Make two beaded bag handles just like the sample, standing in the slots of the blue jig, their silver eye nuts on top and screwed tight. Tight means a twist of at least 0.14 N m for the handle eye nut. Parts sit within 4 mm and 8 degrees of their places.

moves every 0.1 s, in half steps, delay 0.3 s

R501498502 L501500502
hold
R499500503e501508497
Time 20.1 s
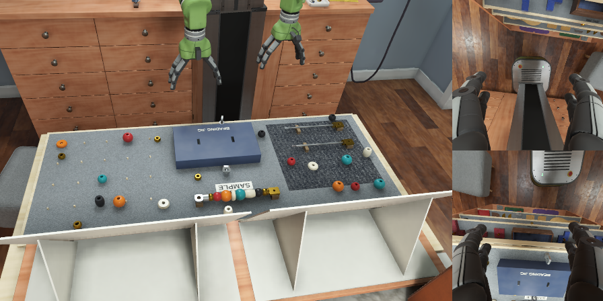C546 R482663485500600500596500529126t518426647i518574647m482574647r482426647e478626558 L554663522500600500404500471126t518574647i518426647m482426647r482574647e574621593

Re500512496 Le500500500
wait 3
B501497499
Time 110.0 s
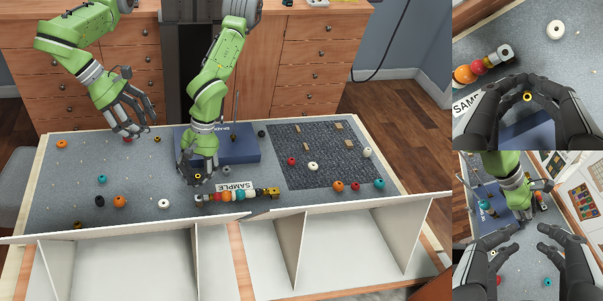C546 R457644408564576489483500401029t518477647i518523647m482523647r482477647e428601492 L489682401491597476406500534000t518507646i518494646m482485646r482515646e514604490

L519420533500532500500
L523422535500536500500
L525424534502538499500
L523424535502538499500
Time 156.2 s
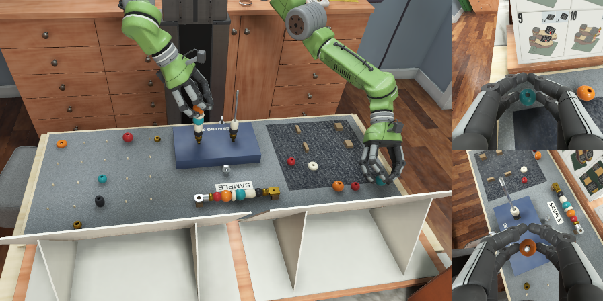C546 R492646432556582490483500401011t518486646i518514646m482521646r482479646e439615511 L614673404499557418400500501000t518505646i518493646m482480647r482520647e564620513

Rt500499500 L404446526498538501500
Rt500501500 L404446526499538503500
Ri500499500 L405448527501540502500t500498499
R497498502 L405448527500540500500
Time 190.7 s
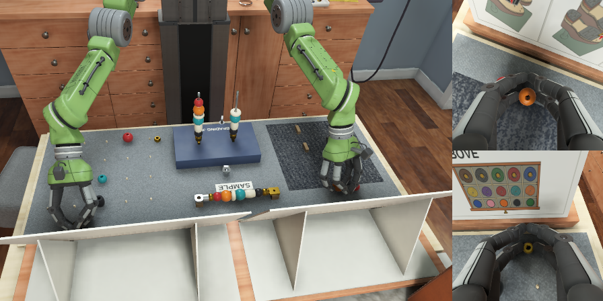C546 R422681361512571430402500482000t518492646i518505646m482516647r482486646e425619480 L587681399521590463414500449000t518506646i518493646m482480646r482520647e550609494

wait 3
L499472503
L493444504500504500500
R501502506500500500500 L469430511500512500500e486494520
Re501504497 L445430521500522500500e479502531
L428430528500528500500e473504537
L420434530503532501500
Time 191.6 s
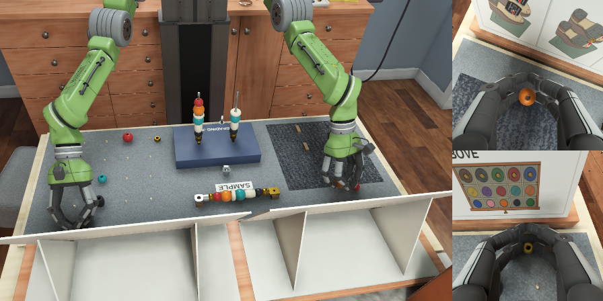C546 R423681361512571430402500482000t518492646i518505646m482516647r482486646e426619480 L586674399521590462413500451000t518506646i518493646m482480646r482520647e548608497

L416434530503534501500
Rt500502499i500497498 L416436530501534502500
L416434530501534502500
L416436530503534501500
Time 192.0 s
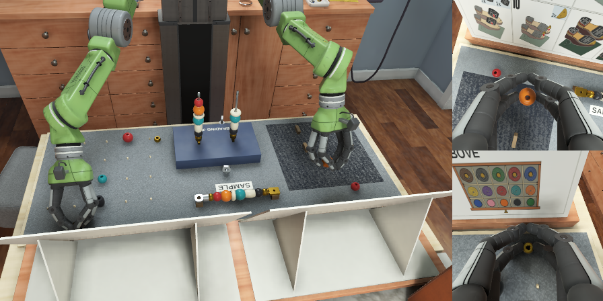C546 R423681362512570430402500482000t518492646i518505646m482515647r482486646e426619480 L570659404513590459404500470000t518506646i518493646m482480646r482520647e542608506

Ri500497499 L416434530503536501500
L416434530501534502500e483488515
Re501500497 L416436530501534502500e483496507
Ri500496498e501496497 L415438533503534501500e484500500
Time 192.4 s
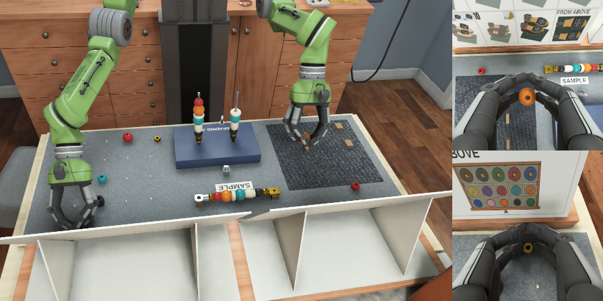C546 R423681362512570430402500482000t518492646i518506646m482515647r482486646e426619480 L552646411503590457400501495000t518506646i518493646m482480646r482520647e537605513

Re500494496 L415440533503532501500e482500497
Re500494496 L415450533501528502500e482502497
Ri500496499 L414464531501524502500
L414480531503518501500
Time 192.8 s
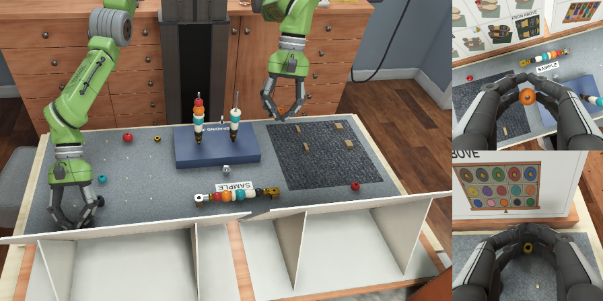C546 R423681362512570430402500482000t518492646i518506646m482515647r482486646e426619480 L534632417493590457402501519000t518506646i518493646m482480646r482520647e533605515

L423498531
L436508526
R502502503 L463508517
L488502507
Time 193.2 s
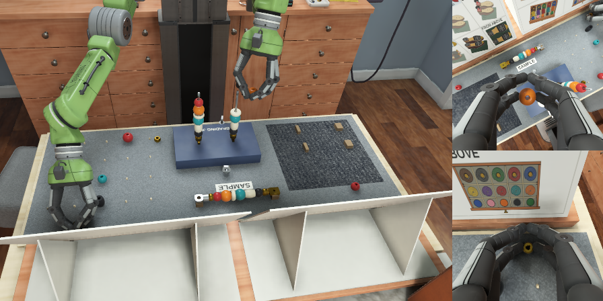C546 R423681362512570430402500482000t518492646i518505646m482515647r482486646e426619480 L516626423487590459406501533000t518506646i518493646m482480646r482520647e528605518

hold
hold
L501500502
hold
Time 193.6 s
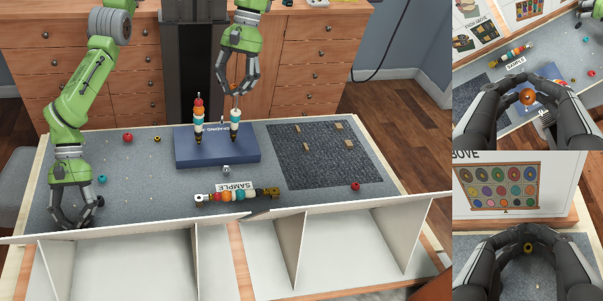C546 R422681362512570430402500482000t518492646i518505646m482515647r482486646e426619480 L509627426486591460406500533000t518506646i518493646m482480646r482520647e527606519

hold
L505500516
L510504529
L513506534501502502500
L513506534
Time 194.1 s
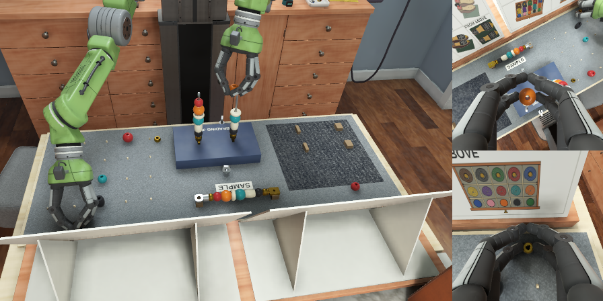C546 R422681361512570430402500482000t518492646i518505646m482515647r482485646e426619480 L509627426486591460406500534000t518506646i518493646m482480646r482520647e527606520

L511508526
L507516517500500500500
L504520507
L502528503
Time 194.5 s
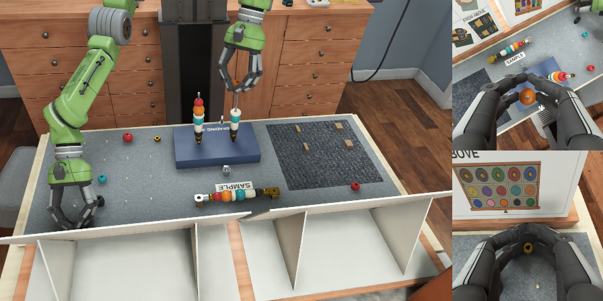C546 R423681362512570430402500482000t518492646i518505646m482515647r482486646e426619480 L512628433485590460406499534000t518506646i518493646m482480646r482520647e528608526

L501544502
L499558503
L501562502
L501552502
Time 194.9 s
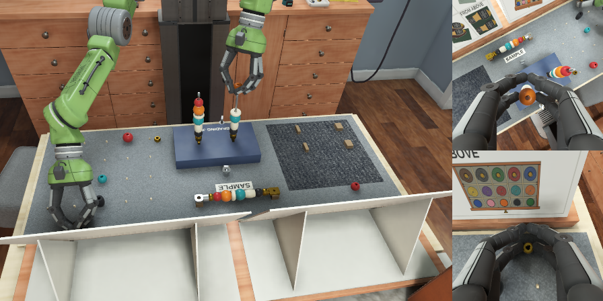C546 R423681362512570430402500482000t518492646i518505646m482515647r482485646e426619480 L512634434485590460406499534000t518506646i518493646m482480646r482520647e528611528

L501532502
hold
hold
Ri500497498
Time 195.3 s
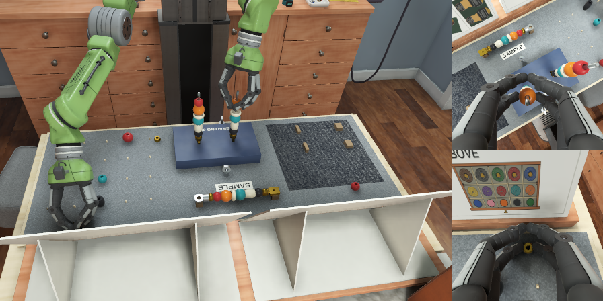C546 R423681362512570430402500482000t518492646i518505646m482515647r482486646e426619480 L512646434485591460406499534000t518506646i518493646m482480646r482520647e529616531

hold
hold
hold
Ri500496499
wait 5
R502478503 Li500503499
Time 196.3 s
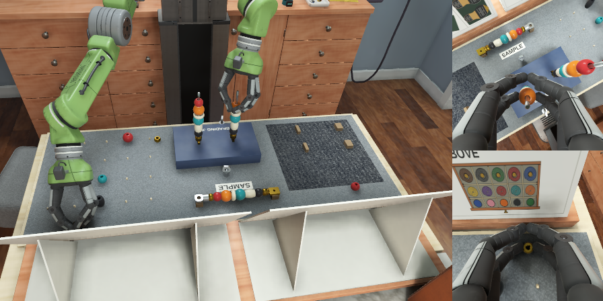C546 R423681362512570430402500482000t518492646i518505646m482515647r482486646e426619480 L512646434485590460406500534000t518506646i518493646m482480646r482520647e529616531

R507452508500496500500 Lt500504500i500497500m500502499r500498499
R522432522500488500500 Lt500515501i500487501m500496500r500504500
R540434541500476500500 Lt500517500i500481500m500493500r500507500
R554438554500468500500 L501498506t500516500m500493500r500507500
R563442561500464500500 Lt500509500i500490500m500496500
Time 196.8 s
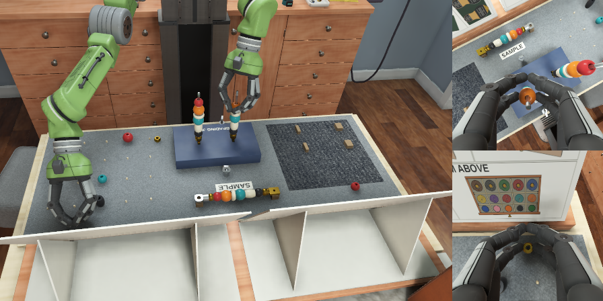C546 R425673363515571431402500479000t518492646i518505646m482515647r482485646e426618483 L512646433485591460406499534005t518511646i518490646m482479646r482521647e529616531

R566446561500462500500 Lr500502500
R566448561502462499500
R565448560502462499500
R564446562502460499500i500497498 L502498503
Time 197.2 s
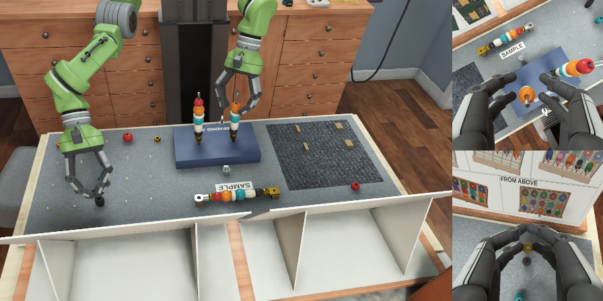C546 R437661376531571436410499456000t518492646i518505646m482515647r482485647e428619492 L512646434485590460406500534037t518526647i518474646m482473646r482527647e529616531

R564446562501460497500 L509488523e503506512
R565444564501462497500 L515478542e503512526
R565444564500462500500 L519474553e506514534
R565446564500460500500i500496499 L525474555e506510531
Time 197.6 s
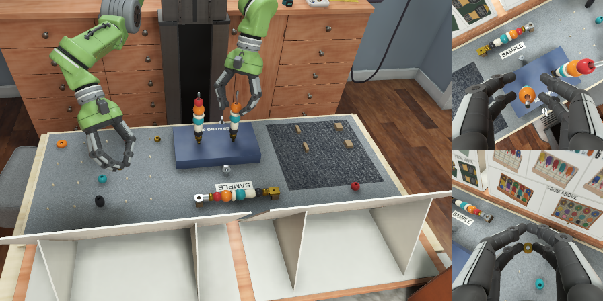C546 R451651389547571447426499433000t518492646i518505646m482515647r482485647e430617498 L513645435485590460406499534037t518527647i518473646m482473646r482527647e529616532

R566446561502460499500 L543484535503500498500
R566446561502462499500 L564498507506500499500
R566450561502462499500 L581512476508500498500
R566450561502462499500 L588520456508500498500
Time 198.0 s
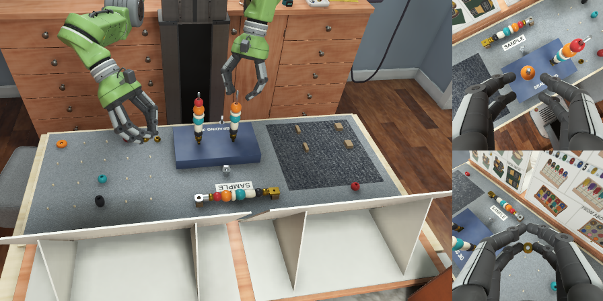C546 R465639402559571461446499416000t518492646i518505646m482515647r482485647e432614501 L519641445485590460406500534037t518527647i518473646m482473646r482527647e530618539

R566454561502464499500e514486496 L589524450505500497500e511494463
R565460564502466499500e515496498 L592524451
R564472567502474499500 L590524452497500499500
R564486567502482499500 L590522452491500501500
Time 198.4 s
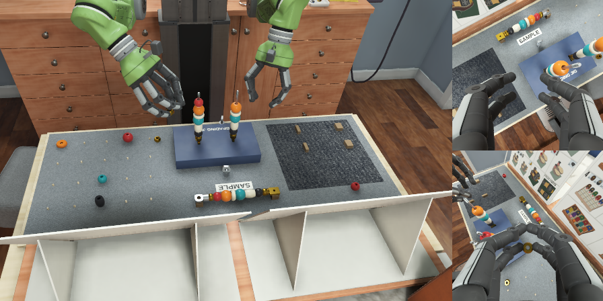C546 R479629415567571478469499405000t518492646i518505646m482515647r482485647e434610502 L537645437486593465406499535037t518527647i518473646m482473646r482527647e534616530

R557500559502490499500 L590524452486498504500
R547508549 L590526452480498505500
R528506528i500497498 L591526449475498505500
L588526449472500507500
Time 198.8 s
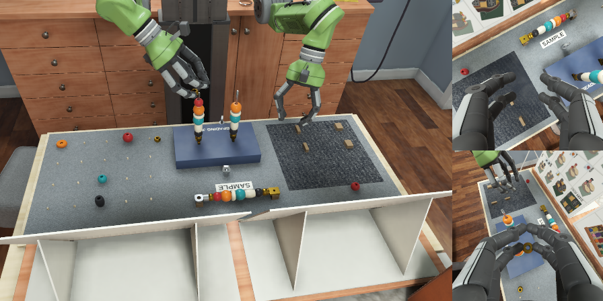C546 R492626428569571487482500402000t518492646i518505646m482515647r482485647e437611507 L556650426484591461406498535037t518527647i518473646m482473646r482527647e541616520

L588526449467500510500
L589528450465498511500
Ri500496499 L586530452465498511500
L582534454464498509500
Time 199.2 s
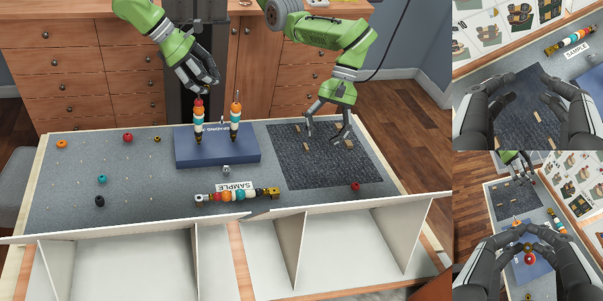C546 R496627432570571488483500402000t518492646i518505646m482515647r482485647e438612509 L575656415478581445406498535037t518527647i518473646m482473646r482527647e551619515

L576542460466498508500
L564552467472496507500
L537558481484496505500
L512558493493498500500
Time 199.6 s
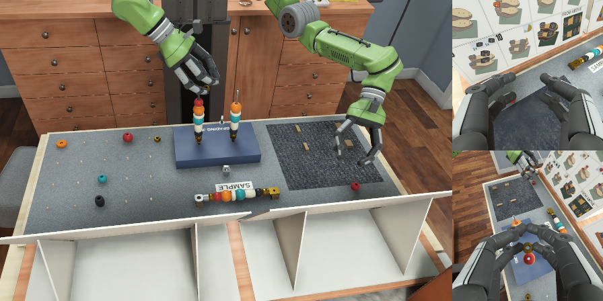C546 R496627432570571488483500401000t518492646i518505646m482515647r482485647e438612510 L592663404472563428407499536037t518527647i518473646m482473646r482527647e562620510

L498536501
L495512503
hold
R498498504
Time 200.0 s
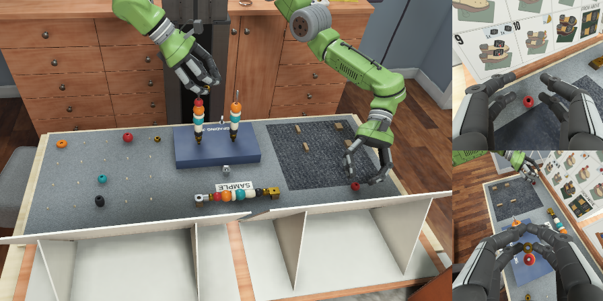C546 R496627432570571488483500401000t518492646i518505646m482515647r482485647e438612510 L598674401471557423406499535037t518527647i518473646m482473646r482527647e567620507

hold
Ri500497498
hold
R497500502 L496496500
hold
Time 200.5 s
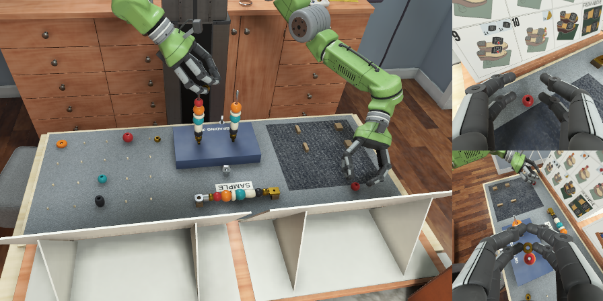C546 R496627432570571488483500401000t518492646i518505646m482515647r482485647e438612510 L598674401472557423406500534037t518527647i518473646m482473646r482527647e567620508

Ri500497499
Ri500496499
R497498502
R490500503 L499506503t500495500i500505500m500504500r500495500e505482493
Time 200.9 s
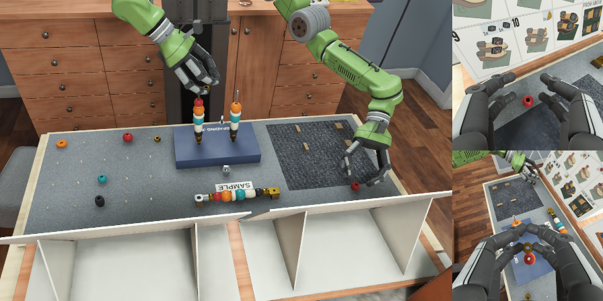C546 R496627432570571488483500401000t518492646i518505646m482515647r482485647e438612510 L597674401472557423406500534037t518527647i518473646m482473646r482527647e567621508

R475504505 L498518504e507486492
R471510505498500501500 L498524504t500495500i500505500m500504500r500495500
R480518505 L496530505t500495500i500505500m500504500r500495500
R489522502 L498518501500498500500t500495500i500505500m500504500r500495500
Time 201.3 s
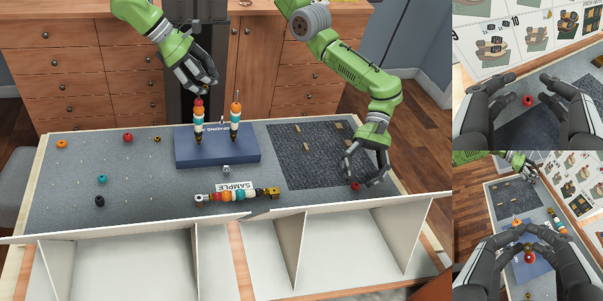C546 R494627432570571488483500401000t518492646i518505646m482515647r482485647e437611511 L597675401472557423406500534031t518523647i518476646m482476646r482524647e567618507

R496530500e499524498 L498510504t500495500i500505500m500504500r500495500e502498496
R498526501e500518496 Lt500495500i500505500m500504500r500495500e502498496
R499512503e501510497 Lt500495500i500505500m500504500r500495500e501496497
L498496501t500495500i500505500m500501500r500499500
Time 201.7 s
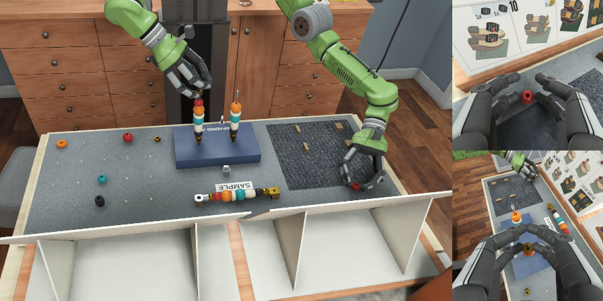C546 R491633432569571488483499401000t518492646i518505646m482515647r482485647e437614512 L597680401472557423406500534019t518517647i518482646m482480646r482519647e568619506

Lt500495500i500505500m500499500
Lt500495500i500505500
Lt500495500i500505500
Lt500495500i500505500m500501500
